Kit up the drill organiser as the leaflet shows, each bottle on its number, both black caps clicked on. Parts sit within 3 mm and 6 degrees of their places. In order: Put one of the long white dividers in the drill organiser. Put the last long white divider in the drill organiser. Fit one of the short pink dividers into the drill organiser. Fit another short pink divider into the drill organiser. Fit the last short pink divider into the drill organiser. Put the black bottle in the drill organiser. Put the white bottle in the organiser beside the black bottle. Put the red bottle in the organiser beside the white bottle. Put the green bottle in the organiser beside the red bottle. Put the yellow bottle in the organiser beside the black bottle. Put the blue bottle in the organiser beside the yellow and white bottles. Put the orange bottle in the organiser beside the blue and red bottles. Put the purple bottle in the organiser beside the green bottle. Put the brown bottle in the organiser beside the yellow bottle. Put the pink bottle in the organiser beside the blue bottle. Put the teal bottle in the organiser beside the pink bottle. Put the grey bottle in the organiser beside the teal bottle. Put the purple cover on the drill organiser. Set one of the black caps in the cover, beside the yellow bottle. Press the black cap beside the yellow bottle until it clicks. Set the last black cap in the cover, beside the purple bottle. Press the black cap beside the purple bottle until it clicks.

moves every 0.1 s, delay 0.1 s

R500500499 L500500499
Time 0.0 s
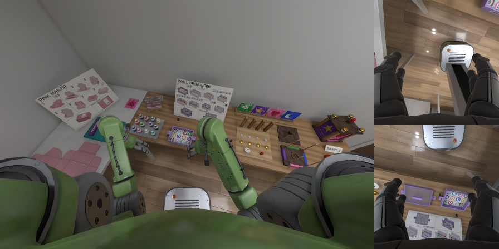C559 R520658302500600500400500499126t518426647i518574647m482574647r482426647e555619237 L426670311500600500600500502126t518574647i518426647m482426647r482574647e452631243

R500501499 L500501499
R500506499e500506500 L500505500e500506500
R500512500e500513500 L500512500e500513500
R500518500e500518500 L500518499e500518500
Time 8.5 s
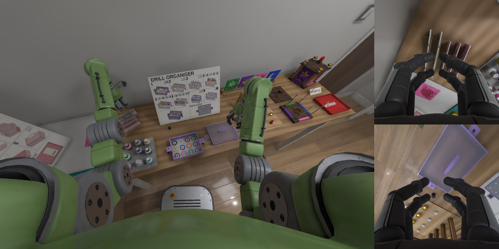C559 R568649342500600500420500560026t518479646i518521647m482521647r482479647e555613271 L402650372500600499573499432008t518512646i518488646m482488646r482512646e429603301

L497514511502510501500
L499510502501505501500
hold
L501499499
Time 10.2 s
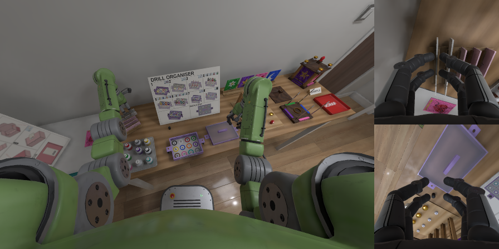C559 R568649342500600500420500560026t518479646i518521647m482521647r482479647e555613271 L400665377500600501564500423008t518512646i518488646m482488646r482512646e428608304

L500498498
hold
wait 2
L500506499
L500512498
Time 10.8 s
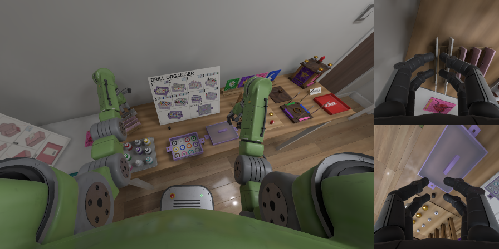C559 R568649342500600500420500560026t518479646i518521647m482521647r482479647e555613271 L400665377500600501564500423008t518512646i518488646m482488646r482512646e428608304

L500513498
L500510499
L500505499
hold
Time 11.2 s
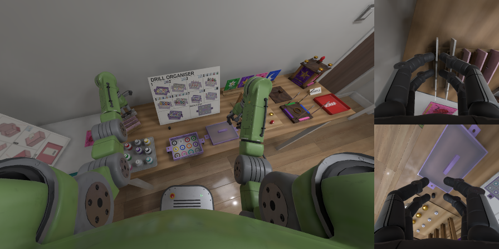C559 R568649342500600500420500560026t518479646i518521647m482521647r482479647e555613271 L400670377500600500564500423008t518512646i518488646m482488646r482512646e428609304

hold
Lt500498500i500502500m500502500r500498500
Lt500495500i500504500m500504500r500496500
Lm500504500
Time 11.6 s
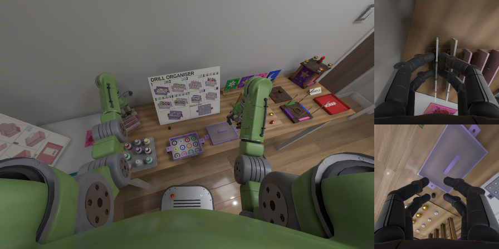C559 R568649342500600500420500560026t518479646i518521647m482521647r482479647e555613271 L400671377500600501564500423007t518512646i518488646m482488646r482512646e428610304

Lt500495500i500504500m500504500r500496500
Lt500500499i500505500m500505500r500496500
Lt500501500i500499500m500499500r500495500
Lt500493497i500509496m500509496r500492496
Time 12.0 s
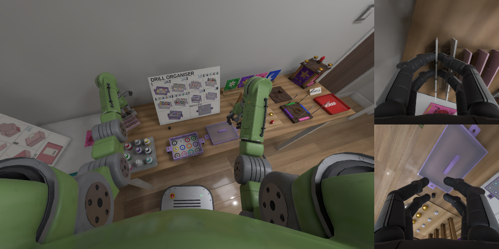C559 R568649342500600500420500560026t518479646i518521647m482521647r482479647e555613271 L400671377500600501564500423001t518508647i518491647m482492647r482508647e428610304

Lt500481491i500523486m500523486r500476486
Lt500473483i500537474m500537474r500465474
L500498499t500472482i500539471m500539471r500463472
L500491499m500538472r500464473
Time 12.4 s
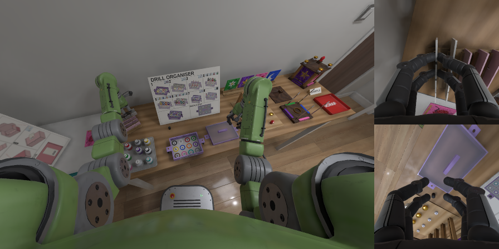C559 R568649342500600500420500560026t518479646i518521647m482521647r482479647e555613271 L400671377500600500564500423000t518505646i518493646m482493646r482506645e428610304

L502483498t500474483i500538472r500464474
L509475495499501501500m500538473
L518471490499503501500e510500495
L533475483500504500500
